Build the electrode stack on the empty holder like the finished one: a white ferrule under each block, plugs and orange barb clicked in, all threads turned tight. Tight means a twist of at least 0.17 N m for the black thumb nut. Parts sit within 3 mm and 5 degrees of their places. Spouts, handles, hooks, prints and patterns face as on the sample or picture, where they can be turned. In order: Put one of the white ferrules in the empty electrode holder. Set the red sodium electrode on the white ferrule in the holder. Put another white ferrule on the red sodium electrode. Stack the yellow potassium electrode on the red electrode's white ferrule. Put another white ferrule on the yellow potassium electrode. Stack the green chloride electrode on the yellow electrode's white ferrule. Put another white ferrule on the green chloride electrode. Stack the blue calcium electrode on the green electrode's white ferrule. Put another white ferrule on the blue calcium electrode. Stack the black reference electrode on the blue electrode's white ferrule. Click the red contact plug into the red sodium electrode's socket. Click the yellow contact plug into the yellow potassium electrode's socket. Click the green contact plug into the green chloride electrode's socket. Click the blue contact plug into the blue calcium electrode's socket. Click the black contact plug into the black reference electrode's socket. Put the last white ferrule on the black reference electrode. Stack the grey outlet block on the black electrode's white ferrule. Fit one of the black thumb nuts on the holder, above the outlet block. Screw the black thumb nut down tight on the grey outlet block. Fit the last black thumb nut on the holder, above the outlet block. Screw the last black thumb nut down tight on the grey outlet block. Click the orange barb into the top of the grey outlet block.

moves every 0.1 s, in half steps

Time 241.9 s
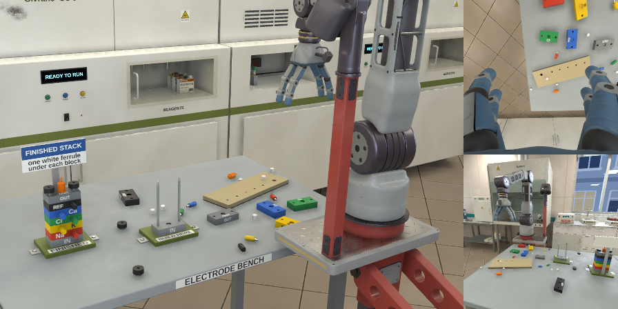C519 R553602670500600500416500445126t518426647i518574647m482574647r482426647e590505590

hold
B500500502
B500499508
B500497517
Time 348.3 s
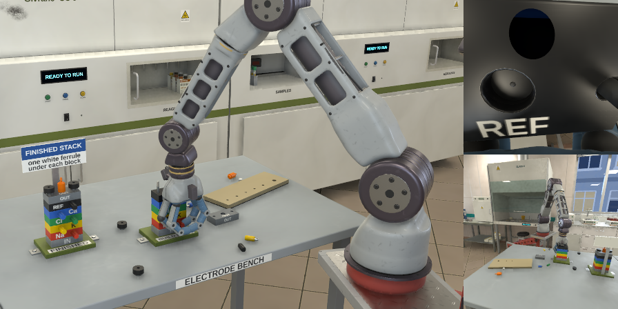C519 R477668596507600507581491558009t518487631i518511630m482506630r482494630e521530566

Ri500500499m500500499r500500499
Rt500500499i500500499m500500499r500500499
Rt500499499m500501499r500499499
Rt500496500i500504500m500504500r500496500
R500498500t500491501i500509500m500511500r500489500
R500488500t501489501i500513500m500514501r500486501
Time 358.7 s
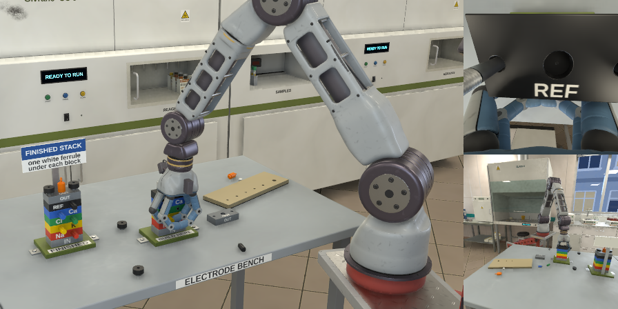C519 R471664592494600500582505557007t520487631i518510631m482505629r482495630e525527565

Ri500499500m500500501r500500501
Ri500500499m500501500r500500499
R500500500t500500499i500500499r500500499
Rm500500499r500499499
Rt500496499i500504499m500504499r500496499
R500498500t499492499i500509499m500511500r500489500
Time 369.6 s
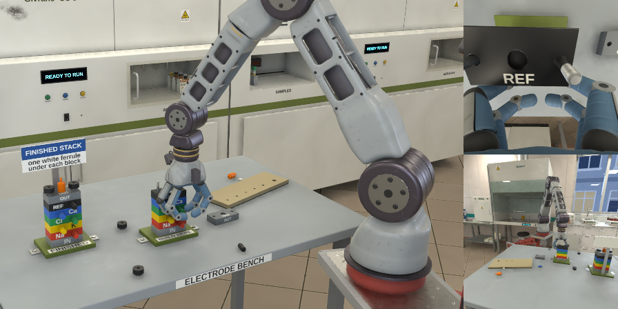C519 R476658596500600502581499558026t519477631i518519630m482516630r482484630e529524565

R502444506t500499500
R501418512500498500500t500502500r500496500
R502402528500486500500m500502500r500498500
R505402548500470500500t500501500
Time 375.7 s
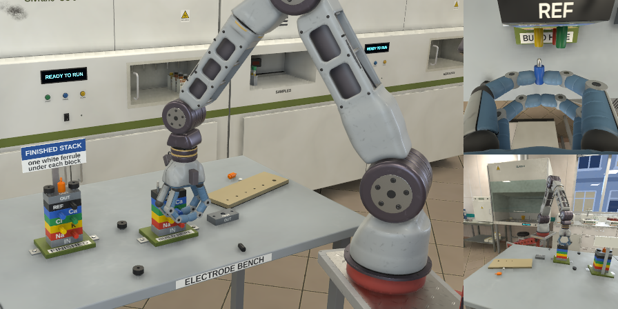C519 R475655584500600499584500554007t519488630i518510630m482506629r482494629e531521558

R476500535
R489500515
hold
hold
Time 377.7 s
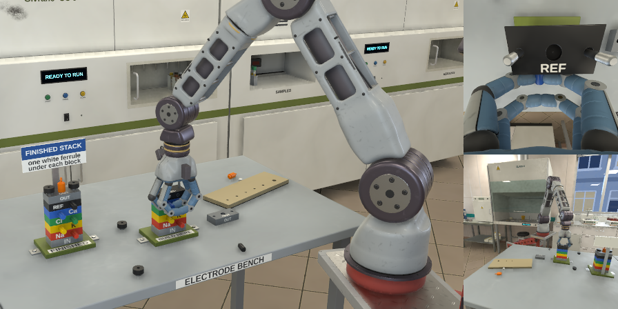C519 R471655592499600502582500557006t519488630i518510630m482505629r482495629e529523562

hold
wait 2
R498500498
hold
hold
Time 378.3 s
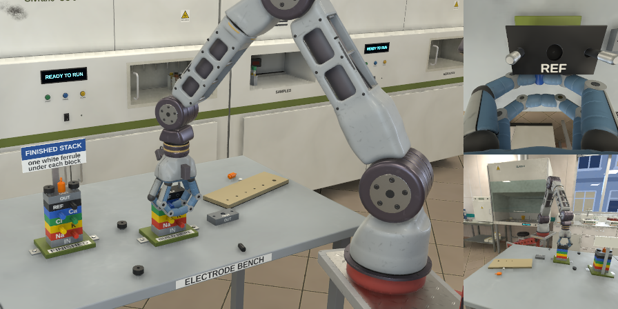C519 R471655591499600501582500557006t519488630i518510630m482505629r482495629e529523562

hold
Rt500510494i500485491m500487491r500513491
Rt500501500i500499500m500499500r500501500
R500500500500500498500t500499500m500500501r500500501
Ri500499500m500501500r500499500
Rt500500499i500500499
Rt500499500m500500499r500500499
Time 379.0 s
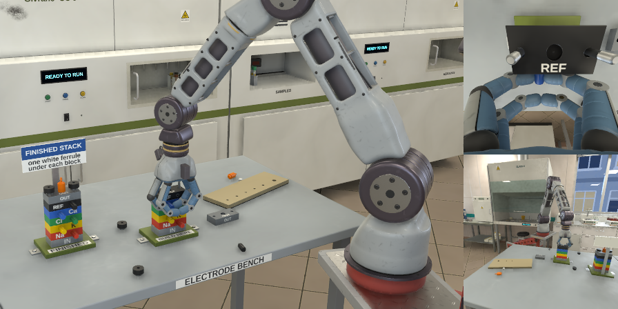C519 R471655591500600501582499557010t519486631i518512631m482507630r482493630e528524562

Rt500496499i500504499m500504499r500496499
R500498500t499491500i500509500m500511500r500489500
R502494500t499490500i500513500m500514501r500486501
R504486500i500509500m500512501r500487501
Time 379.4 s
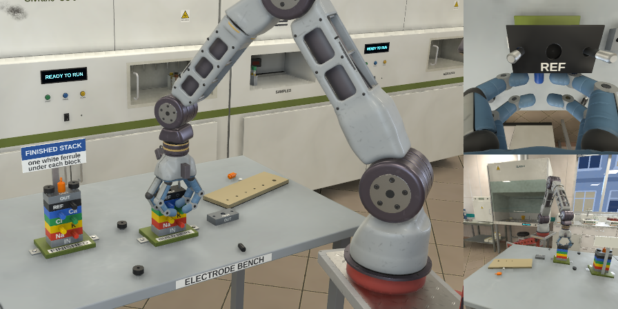C519 R471654591500600501582499557029t518476631i518521630m482518630r482482631e529523562

R516482497t500498500
R533482492500504500500t500501500i500501500
R563494484500510500500
R590510475500516500500m500501500
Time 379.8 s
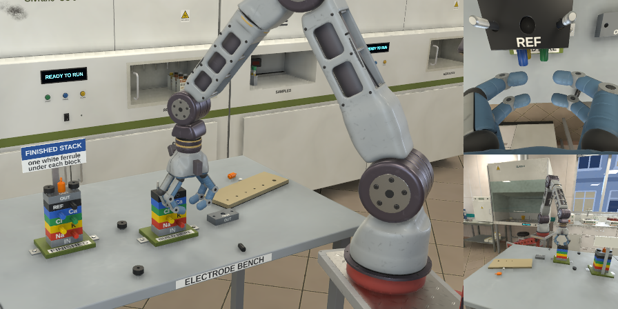C519 R481652589499600502585500553032t518476630i518524630m482523631r482476631e535519560

R606526472500520500500
R610536472498522500500
R606544472498522500500
R600550474498520498500
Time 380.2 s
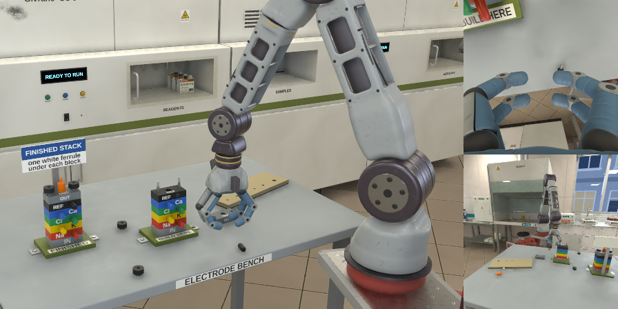C519 R503660583499600501592500539032t518476630i518524630m482523631r482476631e543515559

R575552480500514498500
R551548487
R525538491500502500500
R510524497
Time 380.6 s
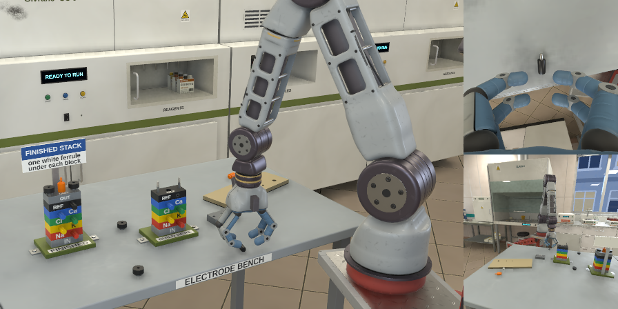C519 R513669581499600501594500534032t518476630i518524630m482523631r482476631e540518562

R504512500
hold
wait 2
R498500500
hold
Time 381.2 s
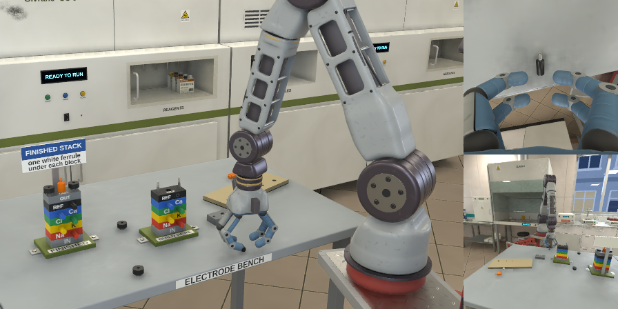C519 R513670581500600501594500534032t518476630i518524630m482523631r482476631e539518563

R498500502
hold
hold
hold
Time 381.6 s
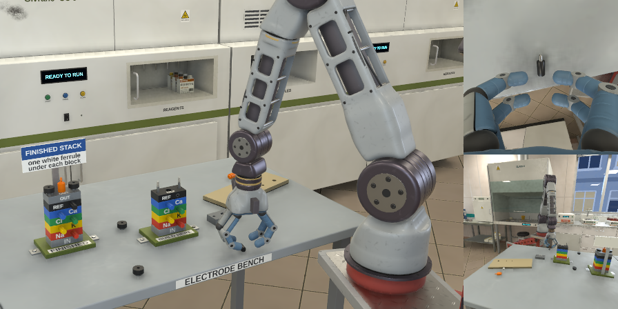C519 R513670581500600501594500534032t518476630i518524630m482523631r482476631e539518564

R502514498498500498500t500504500i500497500m500497500r500504500
R502528498498498498500t500505500i500495500m500495500r500505500
R502530498m500495500r500505500
R502524498t500503500i500495500m500495500r500505500
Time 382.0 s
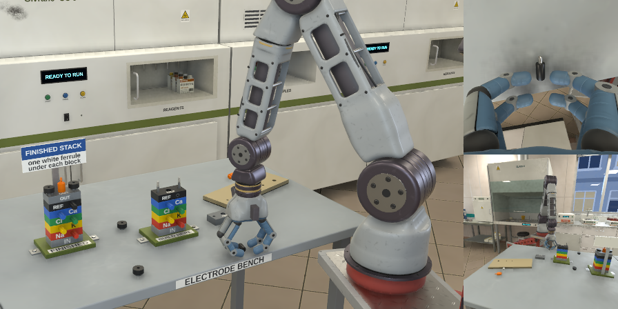C519 R513675581501600500594500535023t518481631i518519630m482519631r482481631e535521566

R500518500t500502500i500495500m500495500r500505500
R500512500t500502500i500495500m500495500r500505500
Rt500503500i500495500m500495500r500505500
Rt500503500i500495500m500495500r500505500
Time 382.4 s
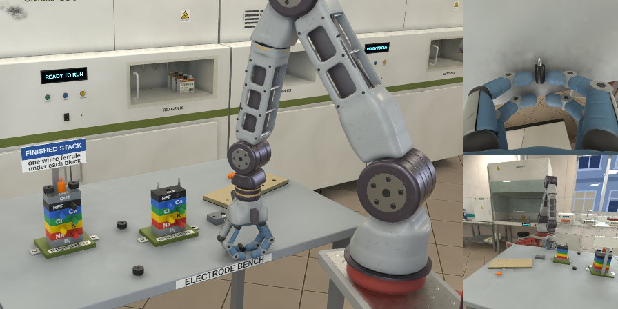C519 R513676581500600500594500535014t518484630i518514630m482513630r482487630e533523567

Rt500504500i500496500m500495500r500505500
Rt500504500i500496500m500495500r500505500
Rt500499500i500501500m500495500r500504500
Rm500495500r500505500
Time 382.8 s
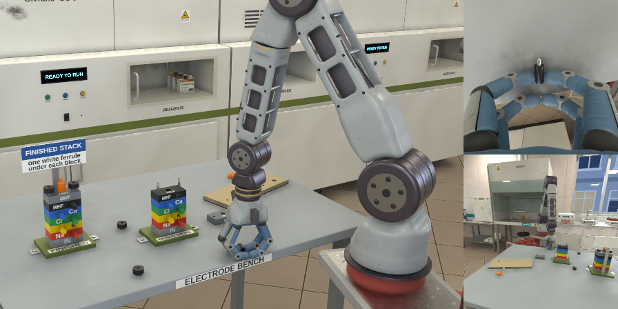C519 R513676581500600500594500535011t518486630i518512630m482507630r482492630e533523567

Rt500502499i500497499m500498499r500502499
Rt500508497i500489495m500493495r500508495
Rt500512494i500483490m500486490r500514490
Rt500512493i500483489m500485489r500515489
Rt500512493i500482489m500484489r500516489
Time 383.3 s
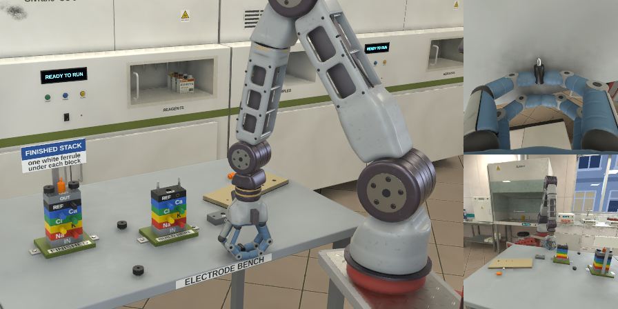C519 R513677581500600500594500535007t518488629i518510629m482506629r482494629e532523568

R500500500t500512494
R500494500i500482490r500515490
R494486502
R478470507500496500500
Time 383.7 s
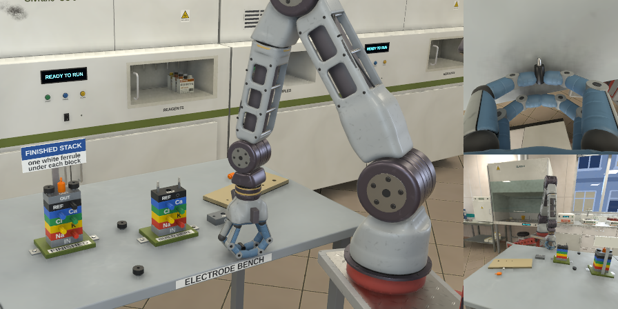C519 R513675581500600500594500535007t518488630i518511630m482505629r482495628e533522567

R455452511500492500500
R431438516500486500500
R411434521500482500500
R400432524500480500500
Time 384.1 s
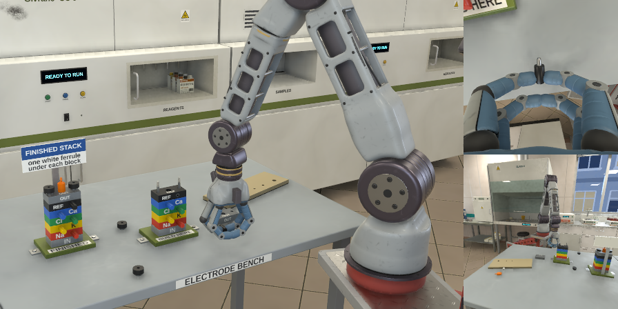C519 R499664584501600500590499544007t518488630i518511630m482505629r482495628e537518561

R400432524500480500500
R414444527500484500500
R434460528500488500500
R459478522
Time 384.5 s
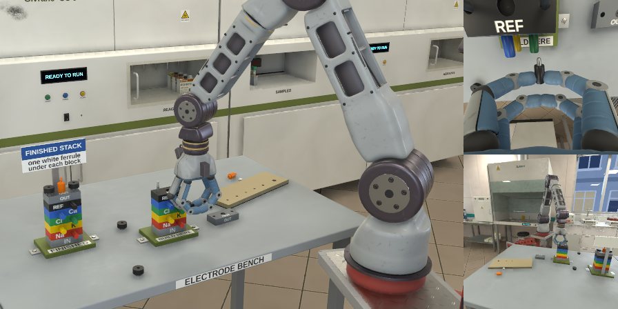C519 R481652589501600500584499554007t518488630i518510630m482505629r482495628e536519560

R479492515
R494500508
hold
hold
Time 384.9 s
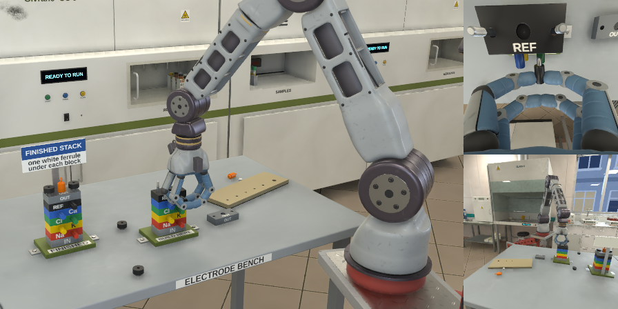C519 R479651591501600500584499554007t518488630i518510630m482505629r482495628e535520561

hold
hold
hold
R502500500
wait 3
R496498506502500502500t500516489i500475482m500479484r500521484
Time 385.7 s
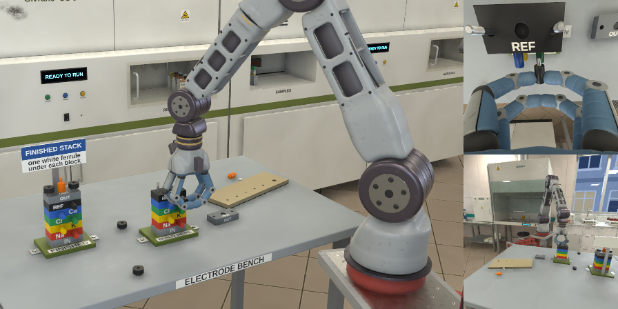C519 R479651591501600500584499554007t518488630i518510630m482505629r482495628e535520561

R489498513504502502500t500517488i500474481m500477482r500522483
R489498515t501518488i500473480m500476482r500523482
R491500513
R493500512
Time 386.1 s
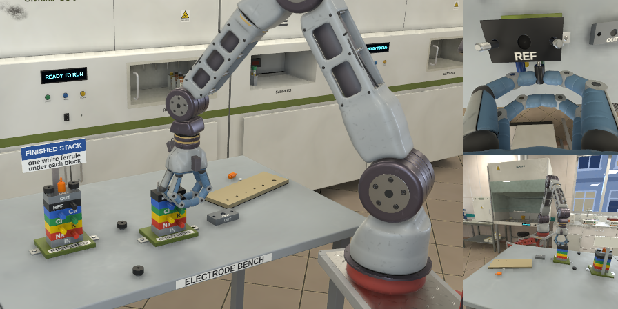C519 R477650594500600502584499554006t519488630i518510630m482505629r482495629e534520561

R491500513
R489498515
R491500515
hold
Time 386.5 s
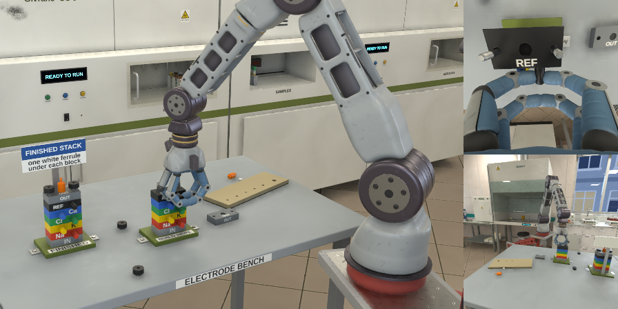C519 R476651595500600502584499554006t520488630i518510630m482505629r482495629e533521562

R493498510
R498498502
R500498496
R502500496
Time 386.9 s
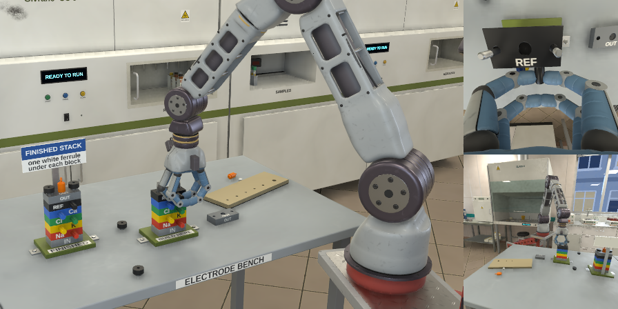C519 R476650595500600502584499554006t520488630i518510630m482505629r482495629e534520562

hold
hold
hold
Rt499510495i500485492m500487492r500513492
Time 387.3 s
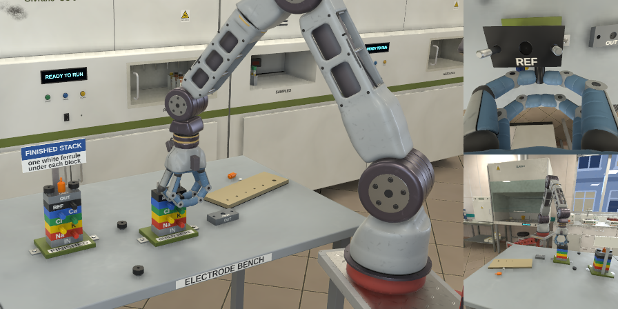C519 R477651595500600502584499554006t520488630i518510630m482505629r482495629e534520562

Rt500499500i500499500m500499500r500501500
Ri500499500m500500501r500500501
R498500500i500500499m500500499r500500499
Rt500500499i500500499m500500499r500500499
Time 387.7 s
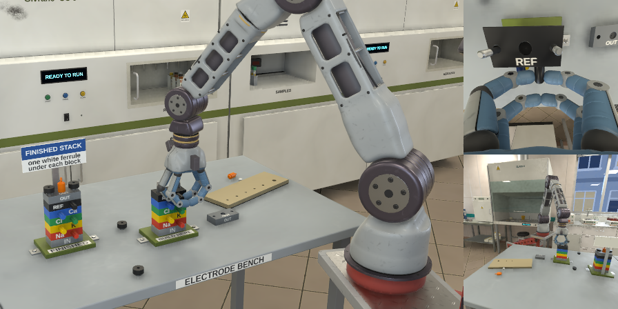C519 R476650595500600502584499554010t520486631i518512631m482507630r482493630e534520562

Rt500499499i500500499m500501499r500499499
Rt500495499i500504499m500504499r500496499
Rt500491501i500508500m500512500r500489500
R502494498t499489501i500512500m500515501r500486501
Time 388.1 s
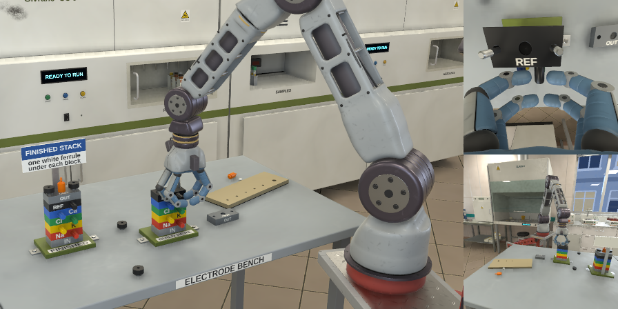C519 R476650594500600502584499554022t520479631i518517630m482514630r482486629e534520562

R504488496t499493501m500513501r500487501
R504478492t499498500i500505501r500492501
R505470490t500501499
R507470490
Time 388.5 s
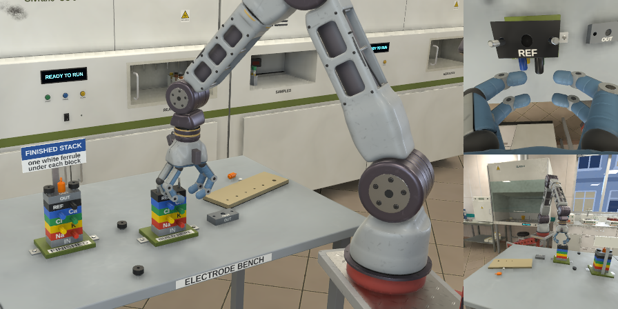C519 R477645593500600502584499554033t519475630i518524631m482524630r482476630e537518560

R506476492t500501500
R502486494
hold
R500500500
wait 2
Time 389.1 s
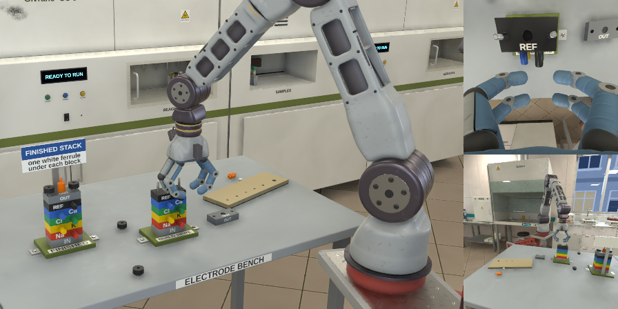C519 R478643592500600502584499554032t519476631i518524631m482524630r482476630e539517558

Rt500495506i500506505m500506506r500494506
Rt500482514i500521514m500521515r500479515
Rt500463516i500538516m500538516r500462516
Rt500463510i500541509m500541509r500459509
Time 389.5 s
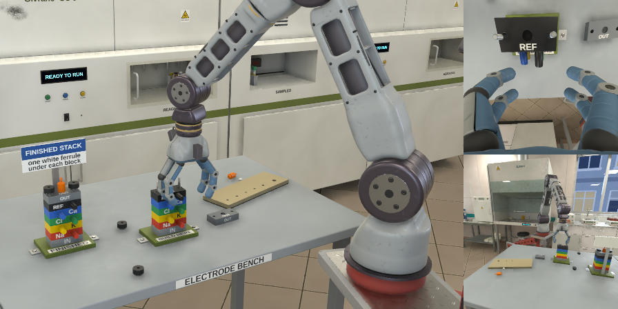C519 R478643592500600502584499554090t519448647i518554647m482554647r482447647e539517558

Rt500471501i500528501m500529501r500471501
Rt500485499
hold
Ri500502500m500501500r500499500
R500498500t500503499i500498500m500498500r500502500
